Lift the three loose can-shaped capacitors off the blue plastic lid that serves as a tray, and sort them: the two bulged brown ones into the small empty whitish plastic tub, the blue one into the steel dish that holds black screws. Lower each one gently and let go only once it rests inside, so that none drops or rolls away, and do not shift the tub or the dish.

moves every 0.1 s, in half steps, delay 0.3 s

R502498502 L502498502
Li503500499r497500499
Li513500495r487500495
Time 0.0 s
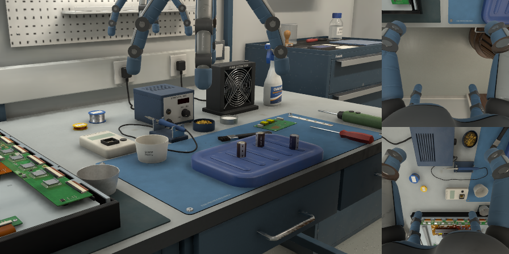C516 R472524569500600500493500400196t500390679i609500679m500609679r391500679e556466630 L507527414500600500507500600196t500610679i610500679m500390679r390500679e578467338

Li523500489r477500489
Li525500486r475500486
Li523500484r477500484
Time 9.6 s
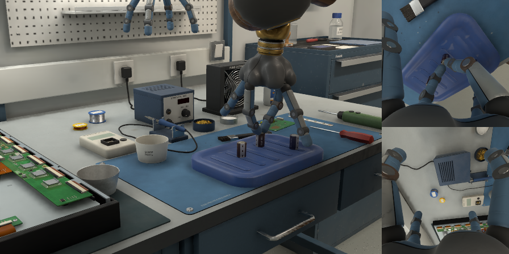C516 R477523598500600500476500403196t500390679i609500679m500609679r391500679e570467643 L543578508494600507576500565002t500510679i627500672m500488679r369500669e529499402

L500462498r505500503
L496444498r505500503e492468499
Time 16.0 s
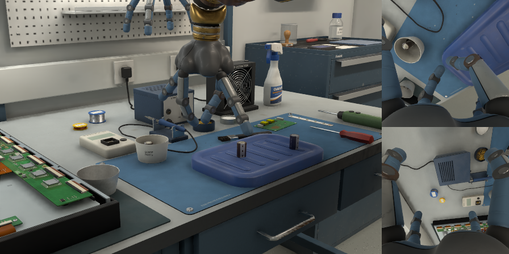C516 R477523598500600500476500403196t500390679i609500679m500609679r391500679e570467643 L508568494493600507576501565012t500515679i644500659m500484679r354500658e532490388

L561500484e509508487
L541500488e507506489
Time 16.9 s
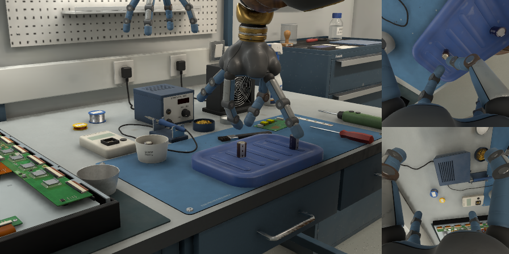C516 R477523598501600500476500403196t500390679i609500679m500609679r391500679e570467643 L530568489494600507576500565012t500515679i646500658m500484679r354500658e537493380

L500532498
L502526500
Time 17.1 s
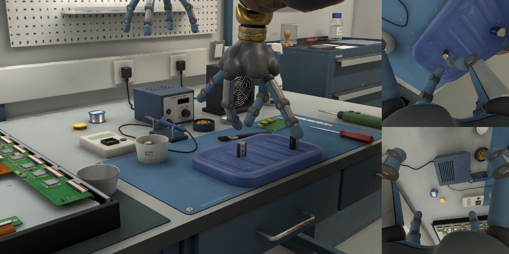C516 R477523598500600500476500403196t500390679i609500679m500609679r391500679e570467643 L530570489494600507576500565012t500516679i646500658m500484679r354500658e537494381

L502516500e500506502
L502508498e498498502
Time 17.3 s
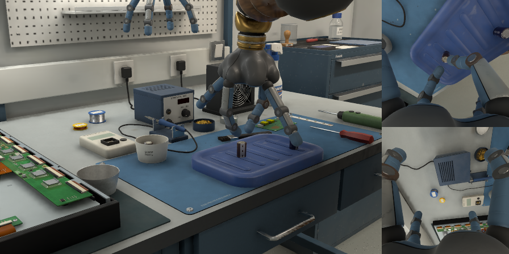C516 R477523598500600500476500403196t500390679i609500679m500609679r391500679e570467643 L530574489494600506576500565018t500519679i646500658m500481679r354500658e538496381

hold
hold
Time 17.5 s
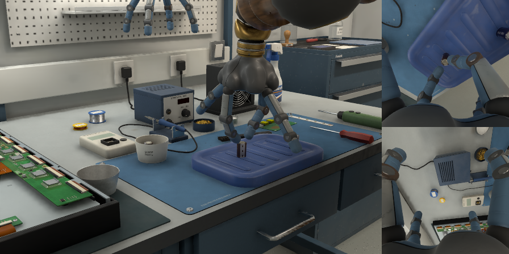C516 R477523598500600500476500403196t500390679i609500679m500609679r391500679e570467643 L530577489494600507576500565019t500519679i646500658m500481679r354500658e538498381

hold
Lt500495500m500505500
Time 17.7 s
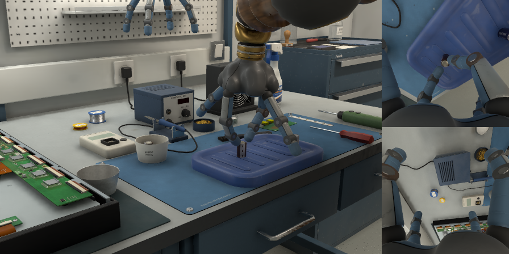C516 R477523598500600500476500403196t500390679i609500679m500609679r391500679e570467643 L530578489494600506576500565019t500519679i646500658m500481679r354500658e538498381

hold
Lm500506500
Lt500495500m500506499
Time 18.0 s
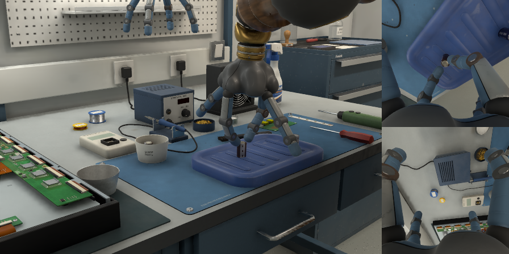C516 R477523598500600500476500403196t500390679i609500679m500609679r391500679e570467643 L530578489494600506576500565019t500519679i646500658m500481679r354500658e538498381

Lt500498499i499500501m500505498r501500501
Lt500496497i495500504m500508495r504500503
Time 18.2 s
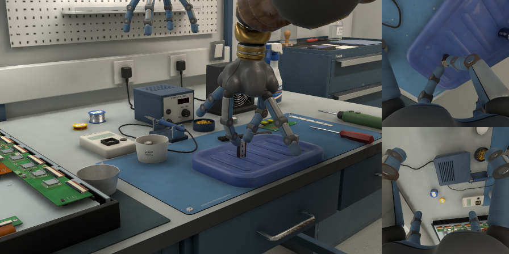C516 R477523598500600500476500403196t500390679i609500679m500609679r391500679e570467643 L530578489494600507576500565012t500515679i646500658m500484679r354500658e538498381

Lt500494497i492500506m500510495r506500505
Li492500506m500508496r508500506
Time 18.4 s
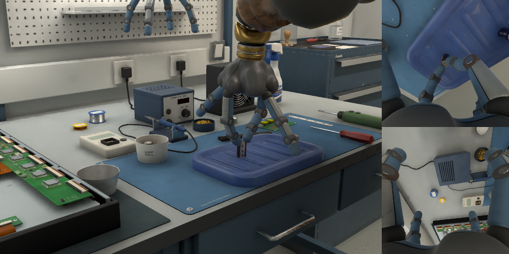C516 R477523598500600500476500403196t500390679i609500679m500609679r391500679e570467643 L530578489494600507576500565009t500514679i646500658m500485680r354500658e538498381

Lt500493497i492500506m500509495r508500506
Li492500505m500510494r508500506
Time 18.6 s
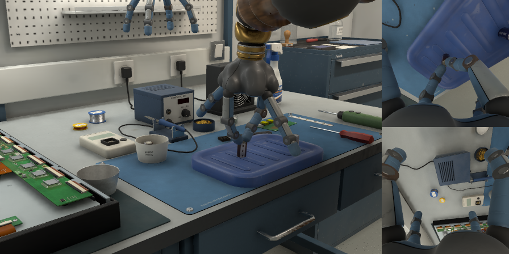C516 R477523598500600500476500403196t500390679i609500679m500609679r391500679e570467643 L530578489494600506576500565004t500512677i643500660m500489677r356500660e538498381

Lt500492496i492500505m500512494r508500506
L502496498i492500505m500512493r508500505
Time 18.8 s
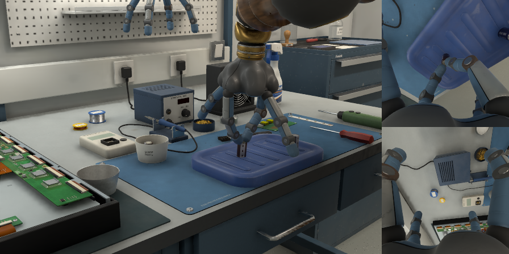C516 R477523598500600500476500403196t500390679i609500679m500609679r391500679e570467643 L530578489494600507576500565003t500512678i638500663m500489678r361500663e538498381

L502486498i493500504r508500505
L502468498t500492495i493500504r508500505
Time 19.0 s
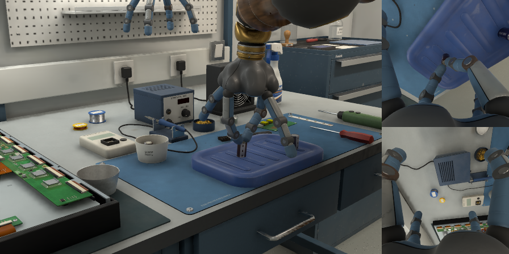C516 R477523598500600500476500403196t500390679i609500679m500609679r391500679e570467643 L530578489494600507576500565003t500512678i633500667m500489678r365500666e538498381

L500450500i493500504r508500505
L482446504r508500504
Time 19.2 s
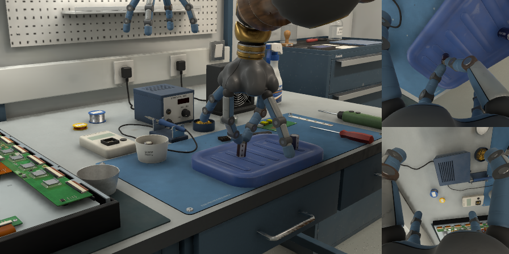C516 R477523598500600500476500403196t500390679i609500679m500609679r391500679e570468643 L530577489494600507576500565003t500512678i629500669m501489678r370500670e538498381

L451454508i495500503e485468511
L424472509i495500503e484472518
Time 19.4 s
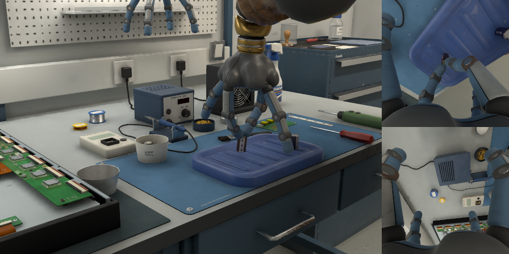C516 R477523598501600500476500403196t500390679i609500679m500609679r391500679e570468643 L530573489494600507576500565003t500512678i625500672m501490678r375500672e538496381

L413490512i495500503r504500501e484486526
L411500514e485496530
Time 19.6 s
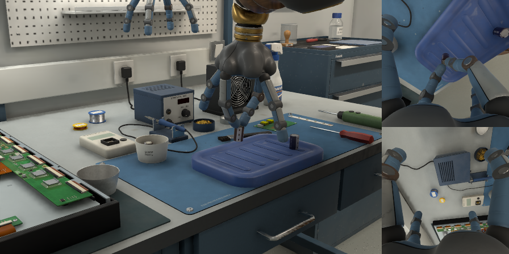C516 R477523598500600500476500403196t500390679i609500679m500609679r391500679e570467643 L527567490494600507576500565003t500512678i622500674m501490678r380500675e537493381

L411504512e485500531
L411506512e483500536
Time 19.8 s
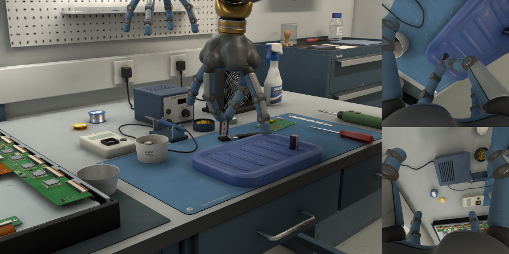C516 R477523598500600500476500403196t500390679i609500679m500609679r391500679e570468643 L517565491494600506576500565003t500512678i619500675m501490678r382500676e535490383

L409504512e483498536
L415504512e483498538
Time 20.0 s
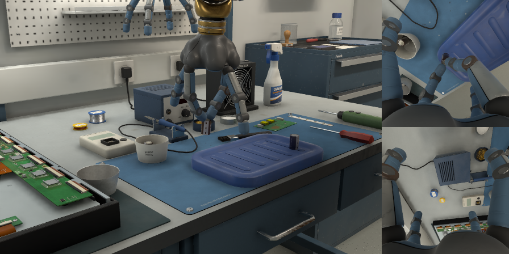C516 R477523598500600500476500403196t500390679i609500679m500609679r391500679e570467643 L507565493495600506576500565003t500512678i617500677m501490678r385500677e533489386

L427504511e485502537
L444502507e489502531
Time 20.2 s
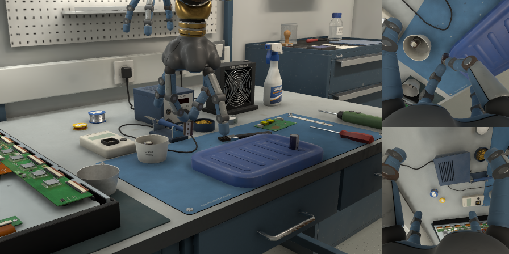C516 R477523598500600500476500403196t500390679i609500679m500609679r391500679e570467643 L497566495495600506576500565003t500512678i616500677m501490678r385500677e531489390

L462502503e492502523
L478500502
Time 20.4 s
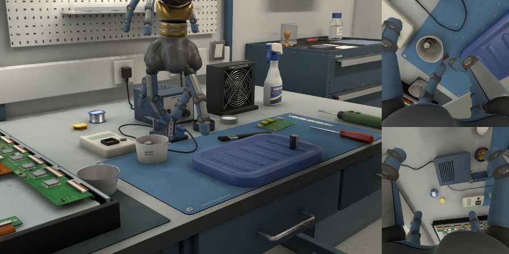C516 R477523598500600500476500403196t500390679i609500679m500609679r391500679e570468643 L487567496495600506576500565003t500512678i616500677m501490678r385500677e530488394

hold
L502498498
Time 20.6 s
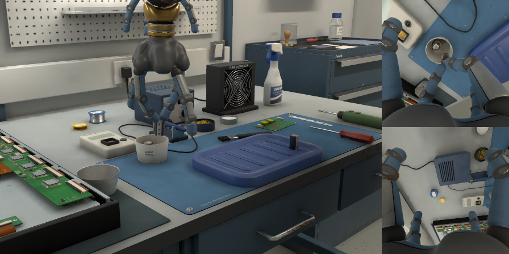C516 R477523598500600500476500403196t500390679i609500679m500609679r391500679e570467643 L481567497495600506576500565003t500512678i616500677m501490678r385500677e528488397

hold
hold
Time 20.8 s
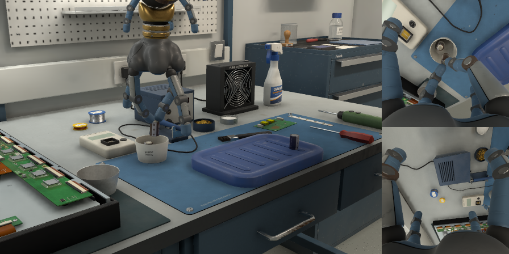C516 R477523598500600500476500403196t500390679i609500679m500609679r391500679e570467643 L479567497495600506576500565003t500512678i616500677m501490678r385500677e528488398

hold
L502510498
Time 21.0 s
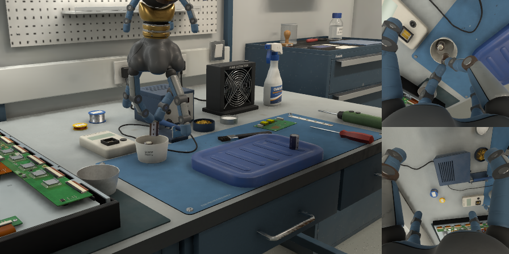C516 R477523598500600500476500403196t500390679i609500679m500609679r391500679e570467643 L479567497494600506576500565003t500512678i616500677m501490678r385500677e528488398

L502524498
L504536498
L502540498
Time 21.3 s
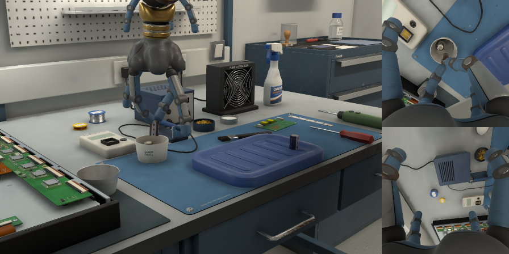C516 R477523598500600500476500403196t500390679i609500679m500609679r391500679e570467643 L479567497494600507576500565003t500512678i616500677m501490678r385500677e528488398

L502538498e501520510
L502532498e501514508
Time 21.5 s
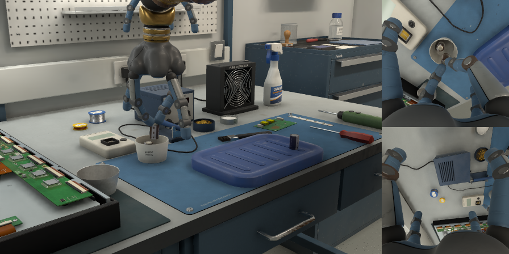C516 R477523598500600500476500403196t500390679i609500679m500609679r391500679e570467643 L479570497494600506576500565003t500512678i616500677m501490678r385500677e528490398

L502524498e501514508
L504518498
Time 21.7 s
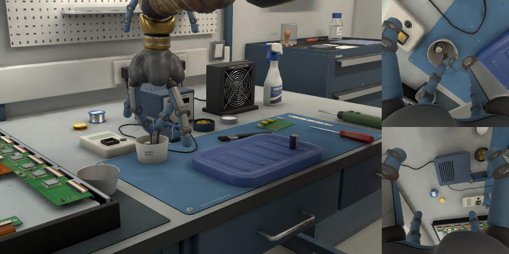C516 R477523598500600500476500403196t500390679i609500679m500609679r391500679e570467643 L479575497494600507576500565003t500512678i616500677m501490678r385500677e529493399

hold
L502500498
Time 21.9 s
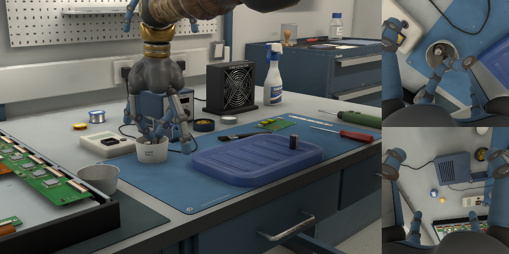C516 R477523598500600500476500403196t500390679i609500679m500609679r391500679e570467643 L479579497494600506576500565003t500512678i616500677m501490678r385500677e529494399

hold
hold
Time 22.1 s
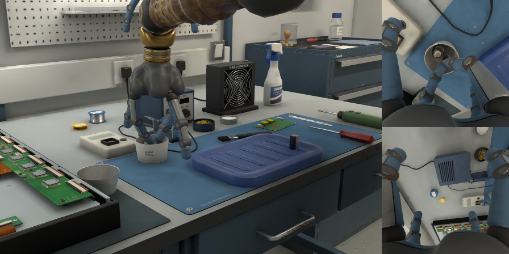C516 R477523598500600500476500403196t500390679i609500679m500609679r391500679e570467643 L479581497494600506576500565003t500512678i616500677m501490678r385500677e529495399

hold
L502502498
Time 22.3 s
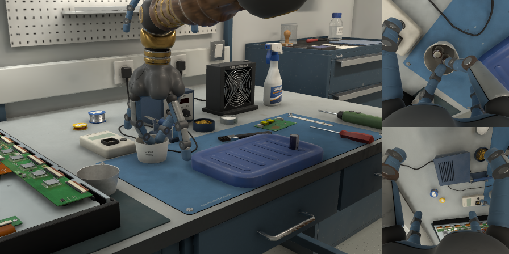C516 R477523598500600500476500403196t500390679i609500679m500609679r391500679e570467643 L479581497494600507576500565003t500512678i616500677m501490678r385500677e529496399

L502506498
L502508500
L502498498
hold
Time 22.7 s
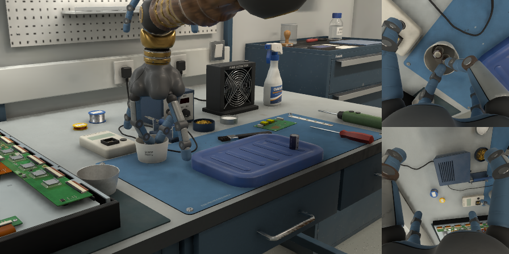C516 R477523598500600500476500403196t500390679i609500679m500609679r391500679e570467643 L479581497494600507576500565003t500512678i616500677m501490678r385500677e529496399

hold
hold
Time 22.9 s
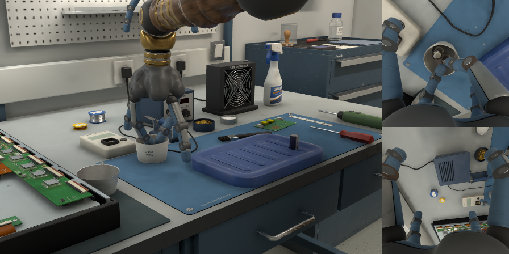C516 R477523598500600500476500403196t500390679i609500679m500609679r391500679e570467643 L479582497494600507576500565003t500512678i616500677m501490678r385500677e529496400

hold
hold
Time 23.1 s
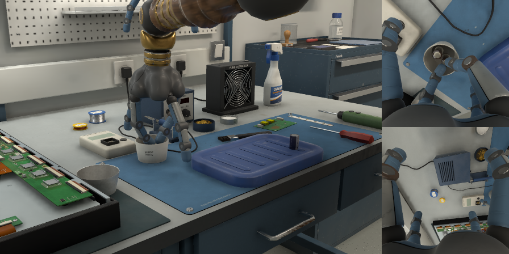C516 R477523598500600500476500403196t500390679i609500679m500609679r391500679e570467643 L479582497494600507576500565003t500512678i616500677m501490678r385500677e529496399

hold
Lr499500500
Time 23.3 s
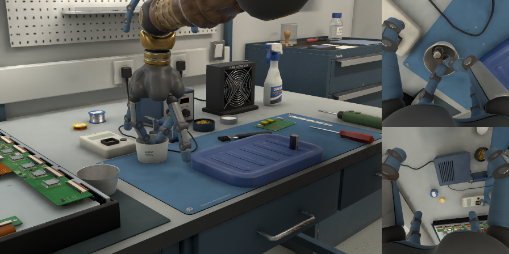C516 R477523598501600500476500403196t500390679i609500679m500609679r391500679e570467643 L479582497494600507576500565003t500512678i616500677m501490678r385500677e529496399

L502496500t500495497i507500496m499508495r492500497
L502494500t500500499i519500489m499501499r480500490
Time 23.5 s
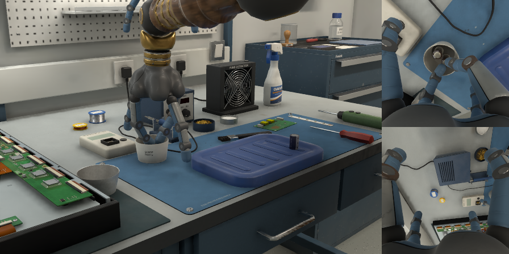C516 R477523598500600500476500403196t500390679i609500679m500609679r391500679e570467643 L479582497494600507576500565003t500512678i616500677m501490678r385500677e529496399

L502490498t500503501i522500487m499496501r477500486
L502482498t500503501i518500489m499495502r482500488
L504468498t500503501i514500490m500495502r488500491
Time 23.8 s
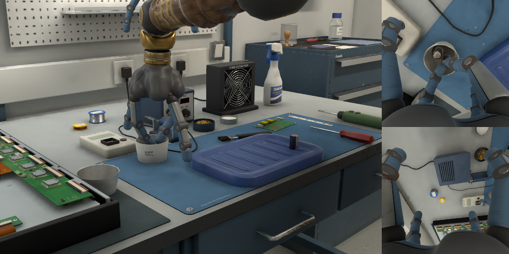C516 R477523598500600500476500403196t500390679i609500679m500609679r391500679e570467643 L479582497494600507576500565003t500512678i619500675m501490678r380500675e529496399

L514452499i509500493r491500493
L528444499m500499500e497476492
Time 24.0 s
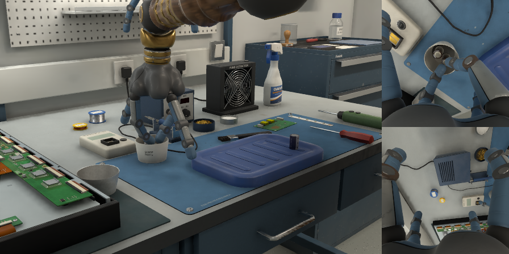C516 R477523598500600500476500403196t500390679i609500679m500609679r391500679e570467643 L479580497494600506576500565005t500513678i635500666m500488678r365500667e529496399

L556456501e501480486
L585474504500500498500e505492484
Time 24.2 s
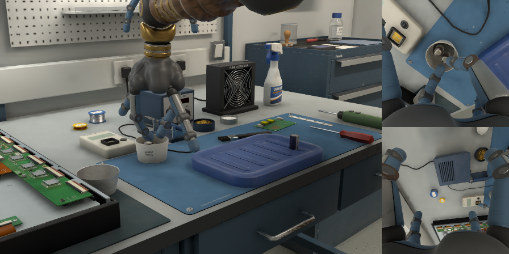C516 R477523598501600500476500403196t500390679i609500679m500609679r391500679e570467643 L480576497494600507576500565010t500515679i643500661m500485679r358500661e529494399

L601490505498500496500e505504490
L603498505e504506496
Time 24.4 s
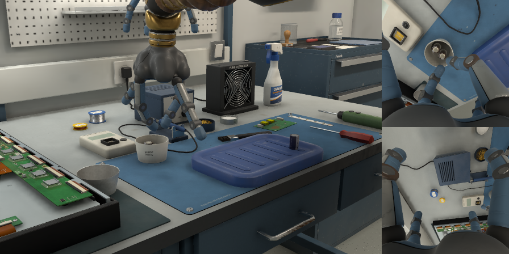C516 R477523598501600500476500403196t500390679i609500679m500609679r391500679e570467643 L484570498494600507576501565011t500515679i645500658m500485679r355500659e529492397

L603500507498500496500e502508500
L601500505498502496500e501510506
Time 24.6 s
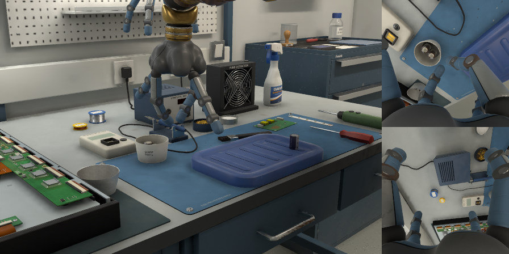C516 R477523598501600500476500403196t500390679i609500679m500609679r391500679e570467643 L494568498494600506576500565011t500515679i646500658m500485679r355500659e529490395

L601502505498502496500e501512506
L603500505498500496500e499514512
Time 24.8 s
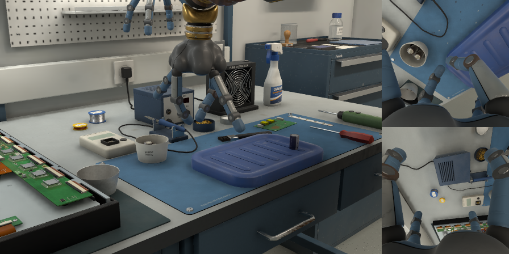C516 R477523598501600500476500403196t500390679i609500679m500609679r391500679e570467643 L505568499495600506576501565011t500515679i646500658m500485679r355500659e530490393

L603500507495500494500e496514518
L601500507e496516520
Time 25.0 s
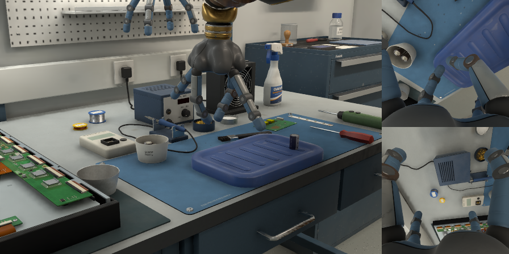C516 R477523598501600500476500403196t500390679i609500679m500609679r391500679e570467643 L516568500495600505577501564011t500515679i646500658m500485679r355500659e530491393

L601500505498500496500e496516522
L601500505498500496500e495518529
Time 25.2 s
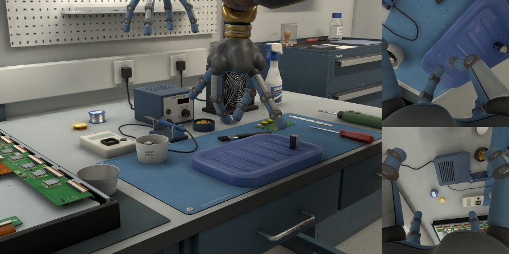C516 R477523598501600500476500403196t500390679i609500679m500609679r391500679e570467643 L528568501496600503576501564011t500515679i646500658m500485679r355500659e530492394

L595498506498500496500e493516533
L583498505498500496500e493514533
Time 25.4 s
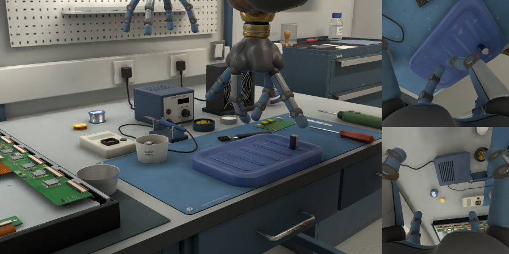C516 R477523598501600500476500403196t500390679i609500679m500609679r391500679e570467643 L539568502497600502576501564011t500515679i646500658m500485679r355500659e530494396

L564500502e496514526
L546500500498500498500e498512520
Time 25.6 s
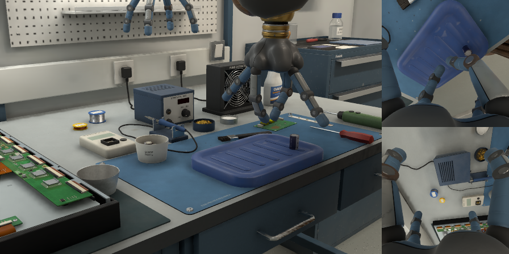C516 R477523598501600500476500403196t500390679i609500679m500609679r391500679e570467643 L550568502498600501576500565011t500515679i646500658m500485679r355500659e529496399

L526500500e499508510
Le500502502
